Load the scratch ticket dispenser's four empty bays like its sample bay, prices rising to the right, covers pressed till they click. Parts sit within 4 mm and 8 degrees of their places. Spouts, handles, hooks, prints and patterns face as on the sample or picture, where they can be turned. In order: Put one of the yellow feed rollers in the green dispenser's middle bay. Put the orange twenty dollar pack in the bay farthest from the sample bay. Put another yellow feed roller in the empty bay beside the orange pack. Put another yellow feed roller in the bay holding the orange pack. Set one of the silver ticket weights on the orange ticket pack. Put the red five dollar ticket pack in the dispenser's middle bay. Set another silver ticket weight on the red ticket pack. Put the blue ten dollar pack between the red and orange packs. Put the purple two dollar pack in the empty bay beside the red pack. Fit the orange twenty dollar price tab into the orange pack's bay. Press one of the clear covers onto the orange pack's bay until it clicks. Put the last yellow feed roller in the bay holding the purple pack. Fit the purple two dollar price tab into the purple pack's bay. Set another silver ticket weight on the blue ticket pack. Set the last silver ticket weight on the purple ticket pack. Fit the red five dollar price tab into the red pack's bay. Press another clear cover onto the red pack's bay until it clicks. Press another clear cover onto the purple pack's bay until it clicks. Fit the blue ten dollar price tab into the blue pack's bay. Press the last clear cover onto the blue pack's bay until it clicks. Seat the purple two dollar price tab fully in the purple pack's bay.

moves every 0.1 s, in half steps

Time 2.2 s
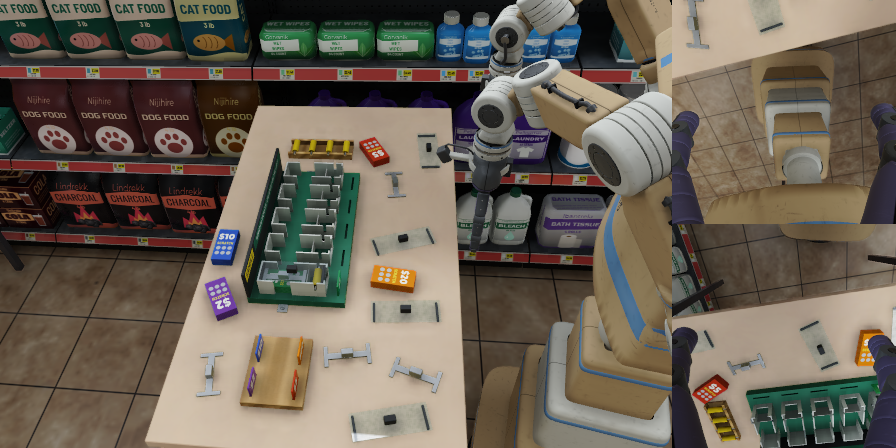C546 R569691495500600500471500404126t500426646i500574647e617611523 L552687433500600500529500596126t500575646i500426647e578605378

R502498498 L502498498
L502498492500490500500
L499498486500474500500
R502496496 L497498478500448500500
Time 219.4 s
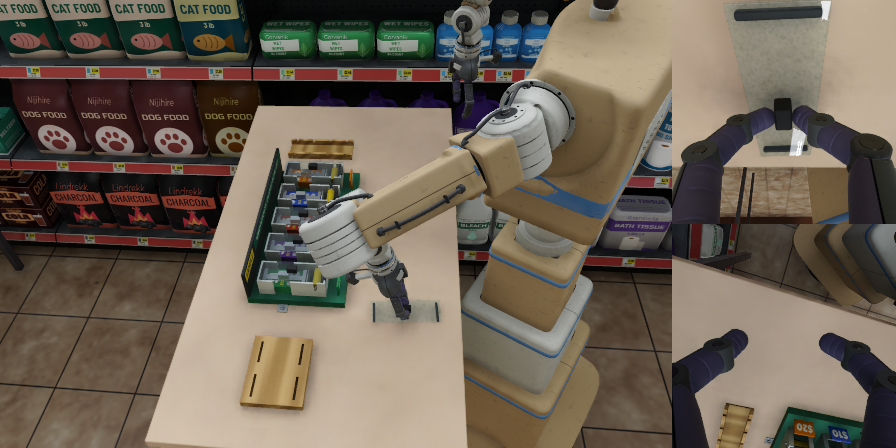C546 R563717558500600500516499401054t500464646i500535646e597623591 L519754432531595500502500600011t500514647i500486647e491654391

Lt500497499i500503499
Lt500488494i500518492
Lt500479488i500531482
Lt500473484i500538475
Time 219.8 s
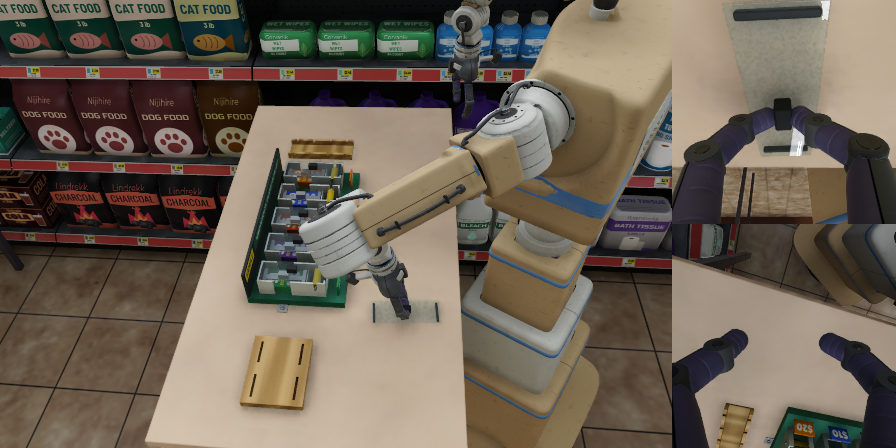C546 R563717558500600500516499401054t500464646i500535646e597623591 L519754432531595500502500600008t500512646i500488647e491654391

L502482502t500480489i500530483
L502456504t500487494i500521490
L488434527494482504500t500489495i500518491
L465426558487452511500
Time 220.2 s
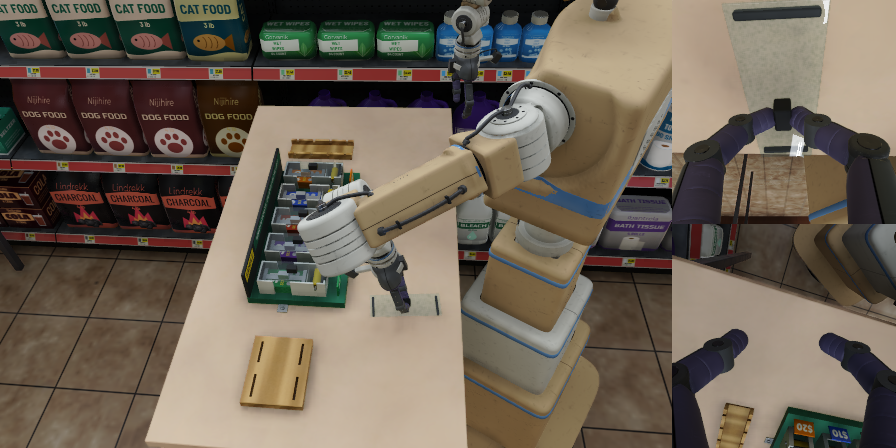C546 R563717558501600500516499401054t500464646i500535646e597623591 L519749432530595500501500600007t500511646i500488647e490650390

L449434585481424515500t500486493i500522489
L443450595479408519500t500483492i500526487
L447466589479404519500t500481490i500529484e477486583
L451472583483402519500t500478488i500532481e481478587
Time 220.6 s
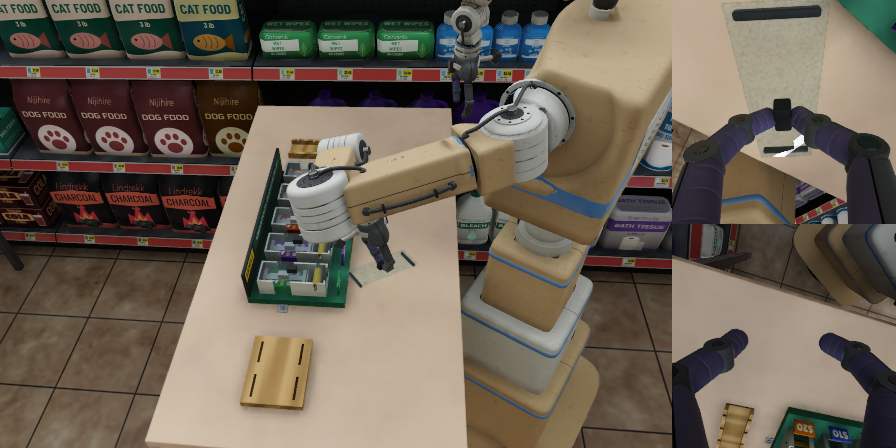C546 R563717558501600500516499401054t500464646i500535646e597623591 L507737451518598500442510581007t500511646i500488646e485646404

L454474579487400521500t500476487i500535478e485468585
L456476577491400521500t500475486i500537477e491466583
L456480575495400520500e496476578
L456482575499400520500e502478578
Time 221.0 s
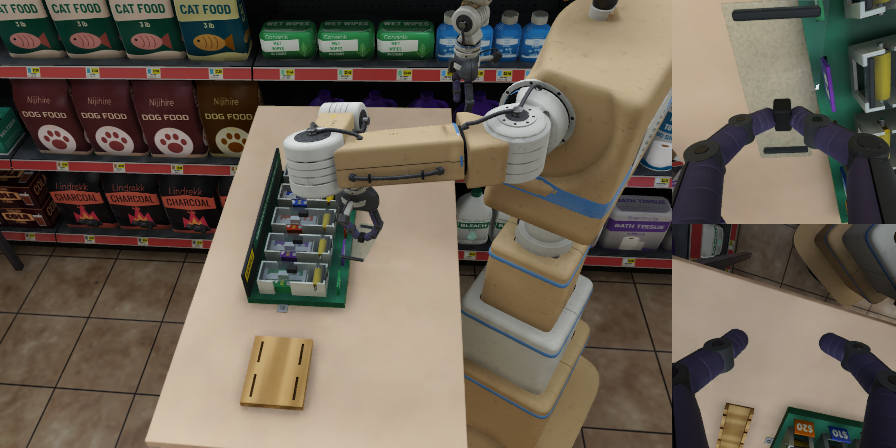C546 R563717558500600500516500401054t500464646i500535646e597624591 L496733467503600501403503523007t500511645i500488646e483640421

L456484573503400520500e506480574
L456484573507400520500e510484570
L454490575511400519500e514488577
L452490579513400519500e520496577
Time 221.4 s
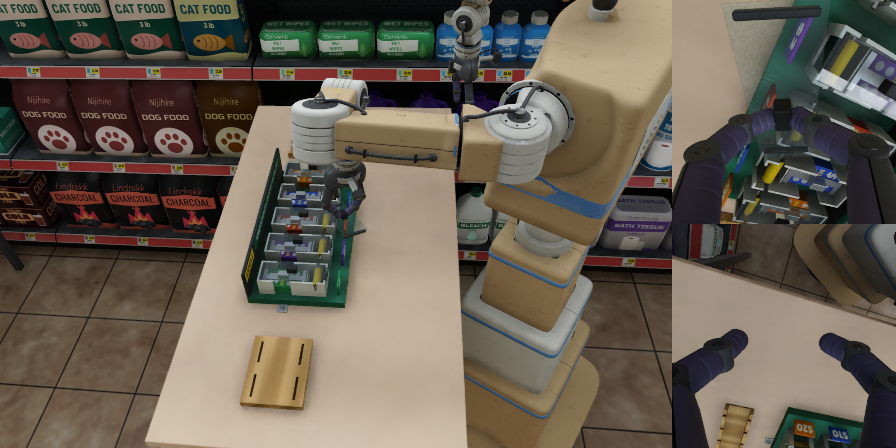C546 R563717558500600500516499401054t500464646i500535646e597624591 L486731483489599501412491454007t500511645i500488646e485637436

L449492583517400519500e524510577
L447494589521402519500e533518582
L441502595523406519500
L437510598525416517500
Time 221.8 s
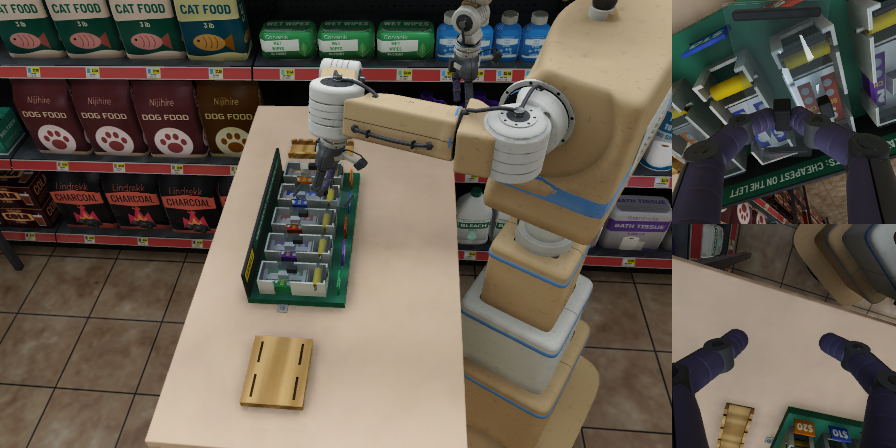C546 R563716558500600500516500401054t500464646i500535646e597623591 L474730502475597502464493407007t500511645i500488646e492639453

L452526577519442513500
L471534546510470507500
L489528517504492504500
L496514500
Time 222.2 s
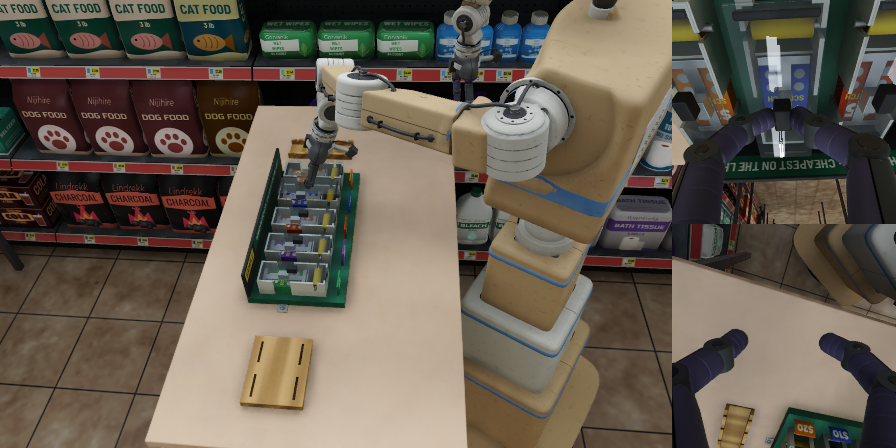C546 R563717558500600499516499401054t500464646i500535646e597623591 L466736514470595502491499400007t500511645i500488646e501647465

Lt500478488i500533480
Lt500484493i500525487
Lt500489496i500518492
hold
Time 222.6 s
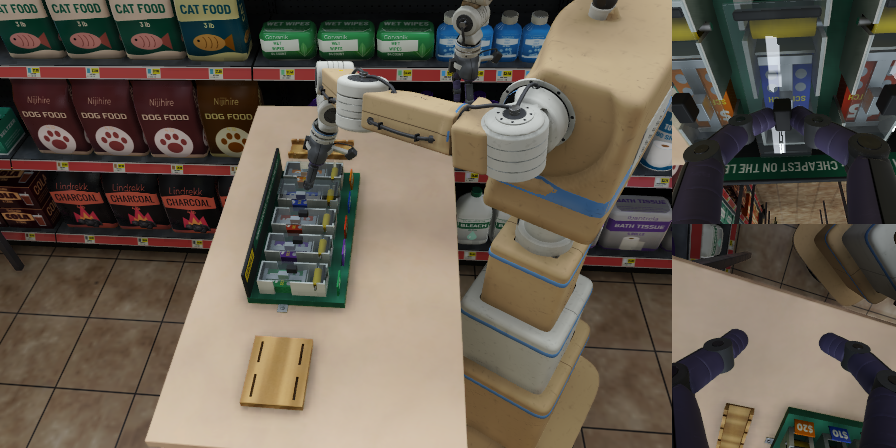C546 R563717558500600499516499401054t500464646i500535646e597623591 L466737514469595503490500400007t500512646i500488646e501647465

Lt500488495
L504498492
hold
hold
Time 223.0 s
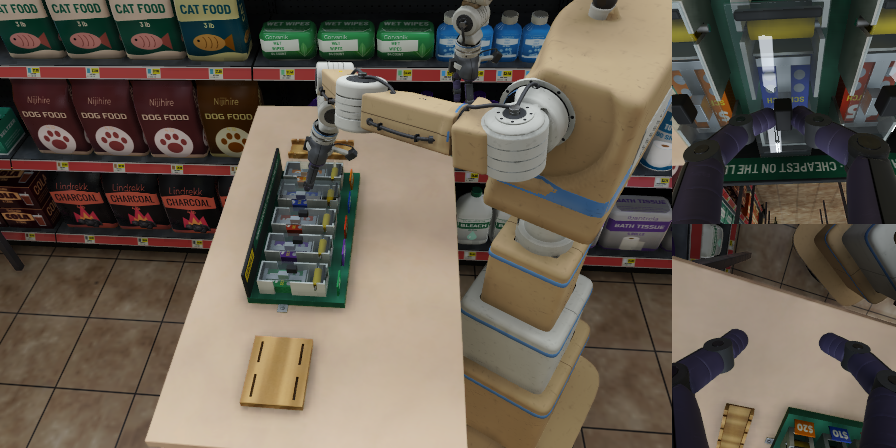C546 R563717558500600499516499401054t500464646i500535646e597623591 L466737513469595503490500400008t500512646i500488646e501647464

hold
hold
L502500496498500500500
L500502494
L502504494
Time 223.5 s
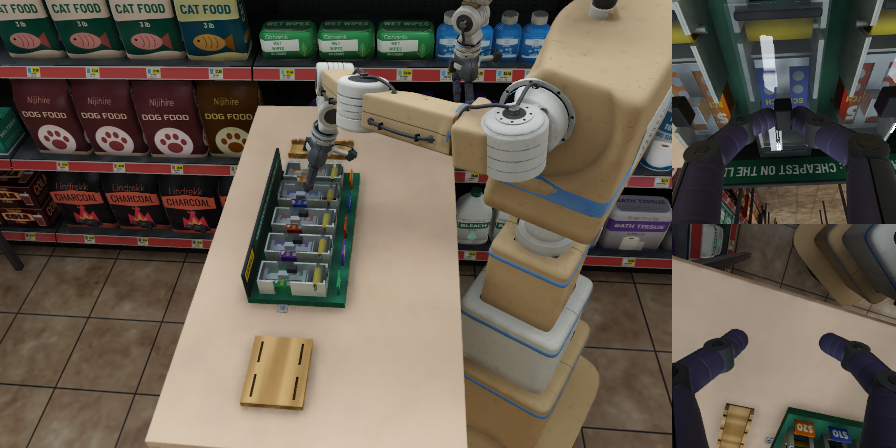C546 R563717558500600499516499401054t500464646i500535646e597623591 L466737513469595502490499400008t500512646i500488646e501648465

L502506496
L502508496
L504508498
L504508496
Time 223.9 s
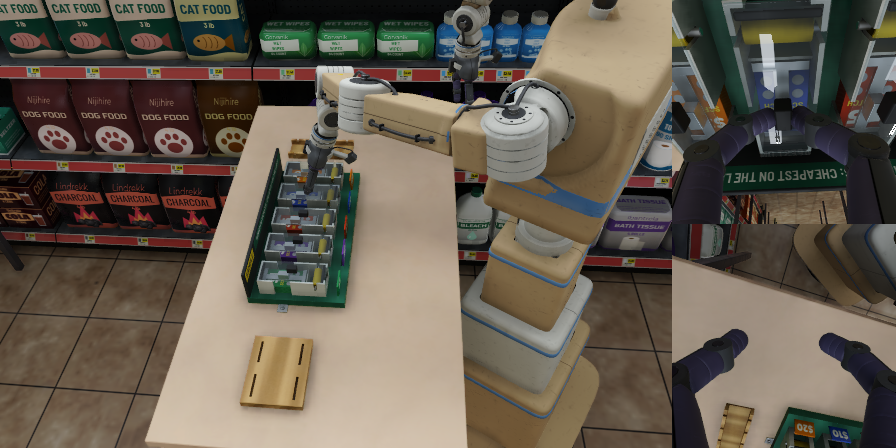C546 R563717558500600499516499401054t500464646i500535646e597623591 L466739513469595502490499400008t500512646i500488646e502649466

L504510496
L502514496t500485493i500522490
L502518496t500483491i500525487
L502522496t500480490i500528485
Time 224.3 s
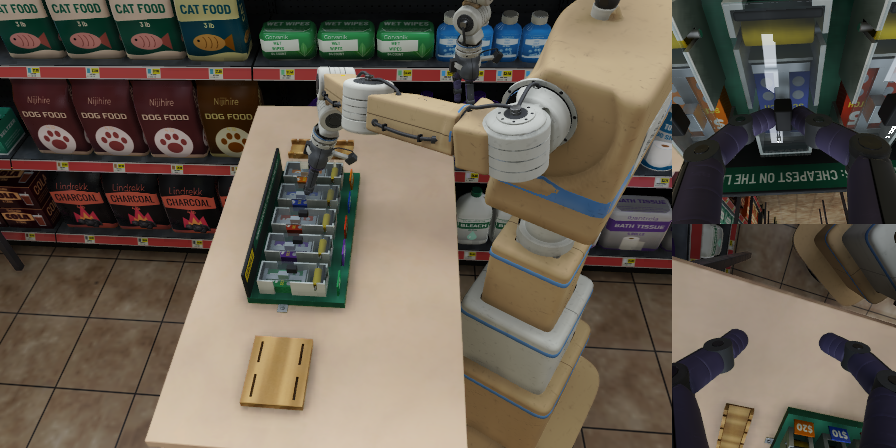C546 R563716558500600499516499401054t500464646i500535646e597623591 L466740513469595502490498400008t500512646i500488646e503650466

L502526496t500477488i500531482
L502530496500500498500t500475487i500534480
Lt500474486i500535478
L500498496
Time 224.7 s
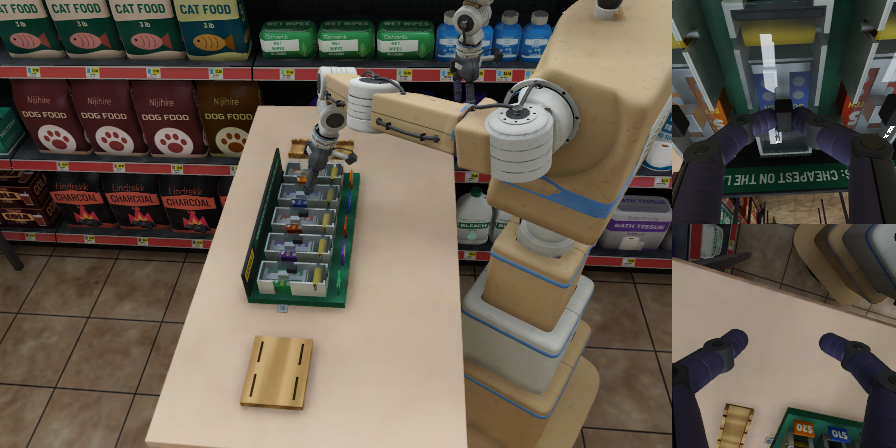C546 R564717558500600499516499401054t500464646i500535646e597624591 L466740513468595501491498400007t500512645i500489645e505650468

hold
hold
hold
L502500496502500502500
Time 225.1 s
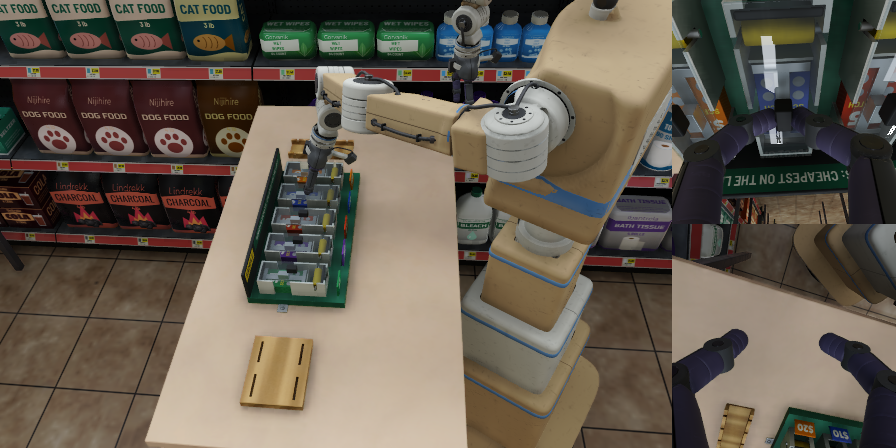C546 R563717558500600499516499401054t500464646i500535646e597623591 L466740513469595501490498400006t500512645i500489645e503650467

hold
L502496496500500500500
hold
hold
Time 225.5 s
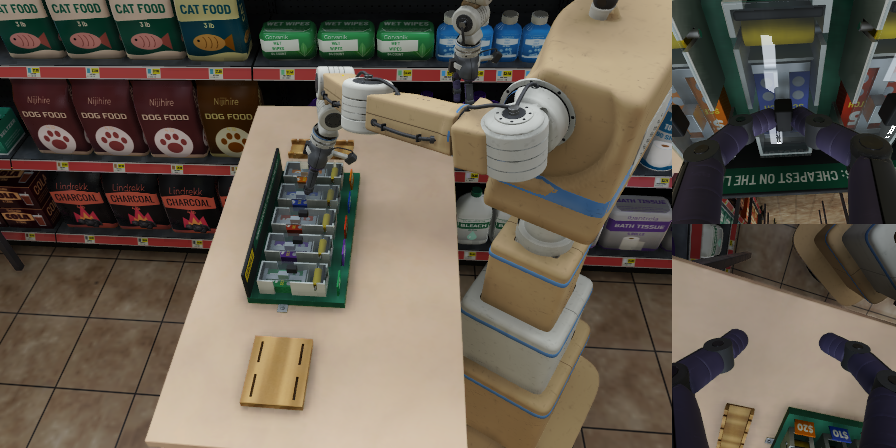C546 R563717558500600499516499401054t500464646i500535646e597623591 L466740513469595501490498400006t500512645i500489645e503650467

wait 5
Lt500480490i500528485
Lt500493497i500510496
L504498496t500501500i500499500
Lt500503500i500497500
Lt500505500i500495500
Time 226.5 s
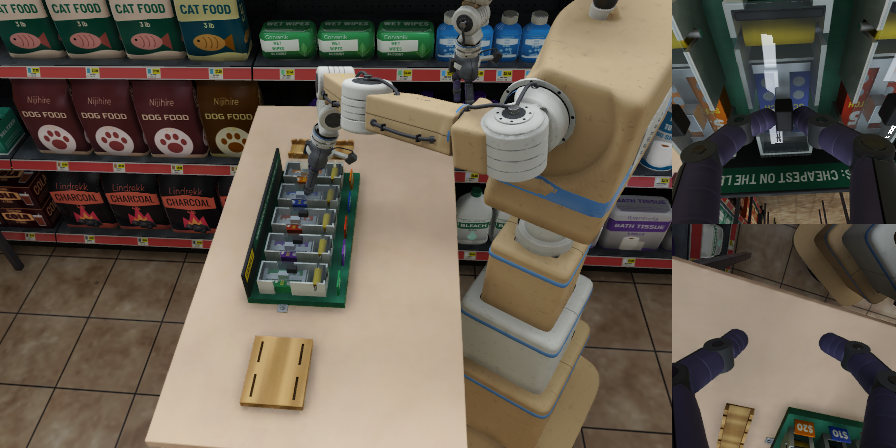C546 R563717558500600499516499401054t500464646i500535646e597623591 L466740513469595501490498400011t500514645i500487646e503649466

Lt500518500i500482500
Lt500530500i500466500
Lt500536498i500462499
Lt500523499i500465498
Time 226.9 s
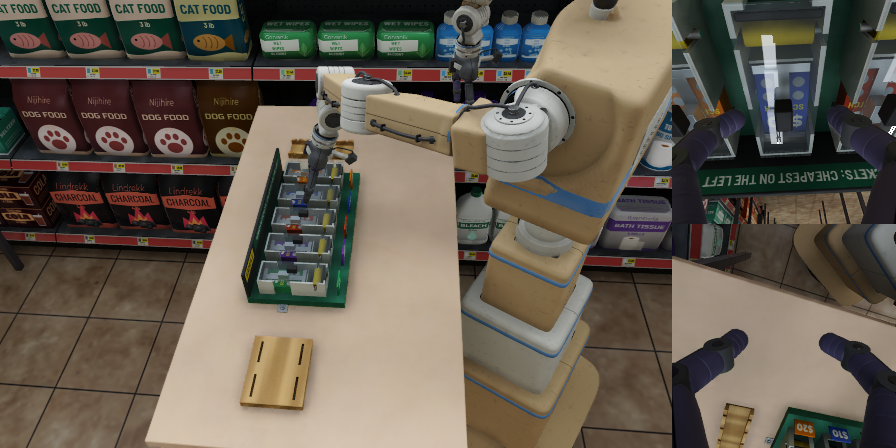C546 R563717558500600499516499401054t500464646i500535646e597623591 L466740513469595501490498400073t500546645i500456646e503649466

Lt500505500i500486499
Lt500494501i500503501
Lt500493501i500510502
L502494494t500496501i500509502
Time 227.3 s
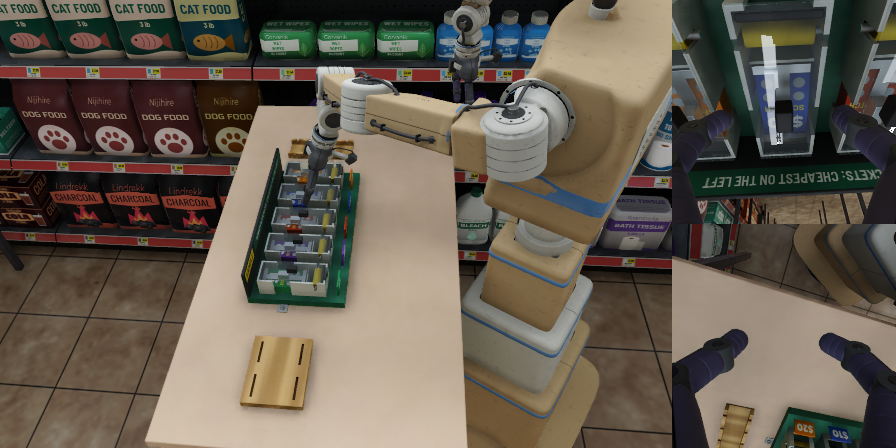C546 R563717558500600499516499401054t500464646i500535646e597623591 L466740513469595501490498400077t500545645i500452646e503650466

L502486494
L504476494
L515460487
L533448474500500498500
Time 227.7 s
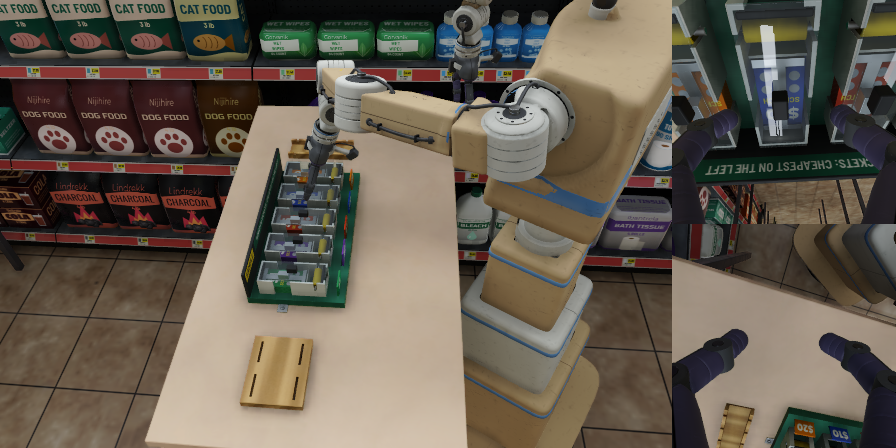C546 R563717558500600499516499401054t500464646i500535646e597623591 L467736512469595501490498400071t500544646i500457647e500647464

L558442459500500494500e461458456
L577446444500500492500e463448454
L588450435499500488500e467436456
Re500502500 L592456431499498484500e478434461
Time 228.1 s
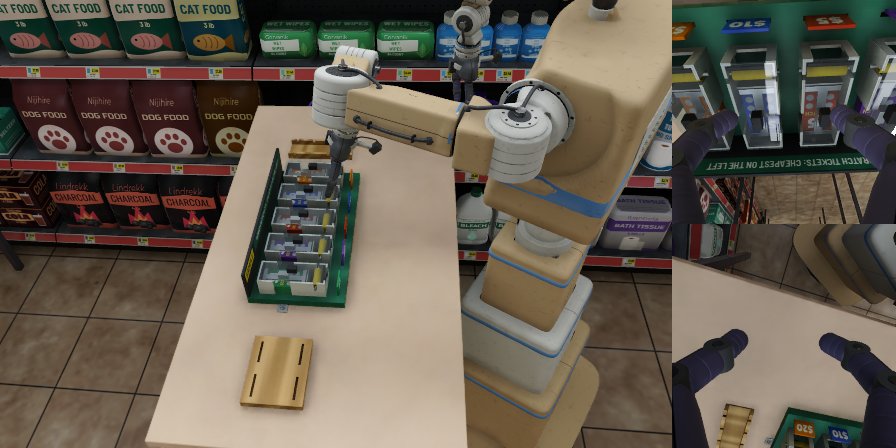C546 R563717558500600499516499401054t500464646i500535646e597624591 L483724501474597502490500401070t500544646i500457647e492636454

L588458435497498482500e486432467
L581462441497500484500e497432478
L562472454497500488500e503442488
L544480467
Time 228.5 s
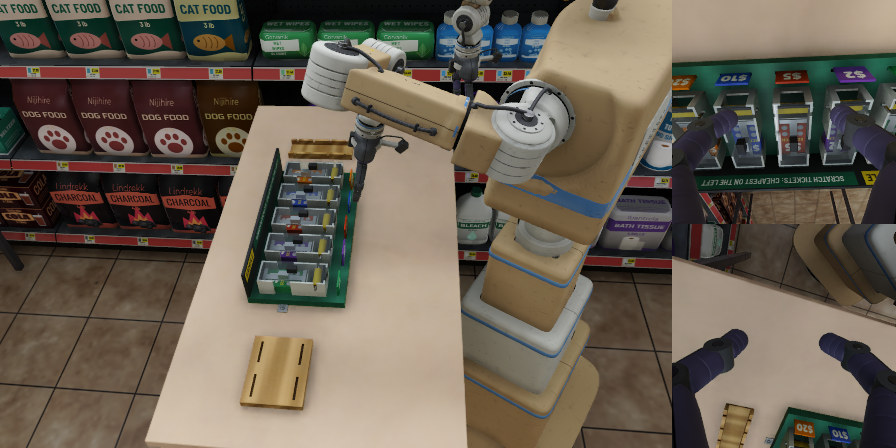C546 R563717558500600499516499401054t500464646i500535646e597623591 L498717491482598502490500400070t500544646i500457647e491622448

L523490483
L510496493
hold
L502498498500500498500
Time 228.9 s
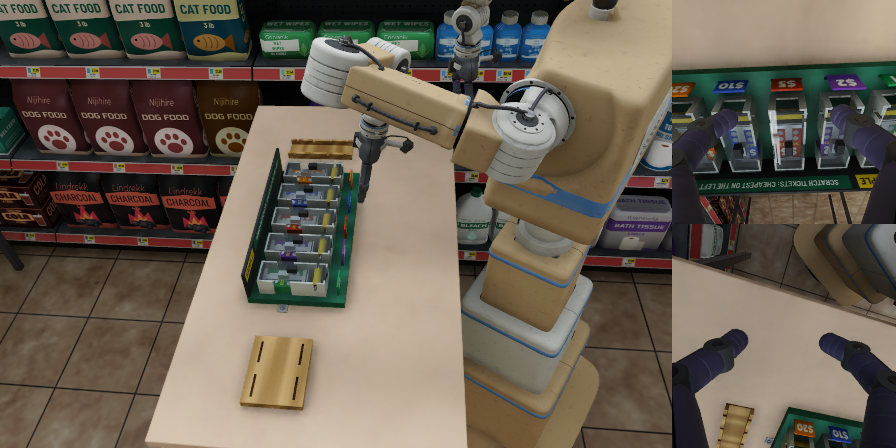C546 R563717558500600499516499401054t500464646i500535646e597623591 L499717489484599501490499400070t500544646i500457647e491621448

hold
hold
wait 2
L502496500
hold
